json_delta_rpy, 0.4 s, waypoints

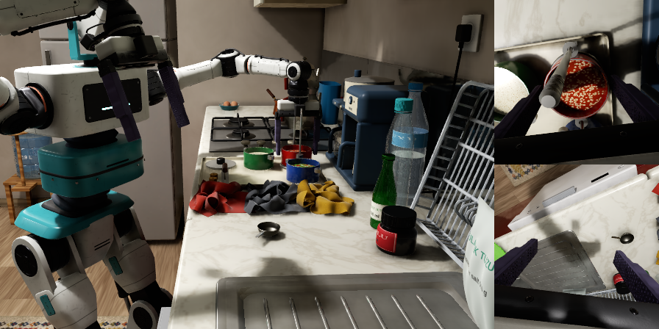R 508 -240 270, 38 0 -93, 0 100 0, 128. L 479 458 58, 1 0 -100, 83 55 0, 111. Base. Camera 1061 -867 446, -48 83 -29, 86 50 0

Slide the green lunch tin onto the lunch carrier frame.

{"left": {"position": {"x": -2.8, "y": -2.2, "z": 35.5}, "rotation": {"roll": 0.1, "pitch": 0.2, "yaw": 1.0}}, "base": {"forward": -0.1, "left": 0.0, "turn_left": 0.0}}
